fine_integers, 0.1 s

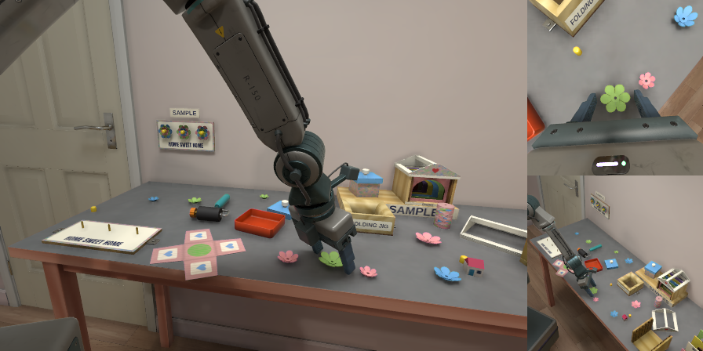R 254 -523 16, 16 -41 -90, -94 -35 0, 68. Base. Camera -142 -286 294, 94 -23 -26, -23 -97 2
25418,-52322,1617,23285,-16140,5428,6834,0,0,0

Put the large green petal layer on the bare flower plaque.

25432,-52327,1630,23283,-16138,5430,5434,-3,0,0
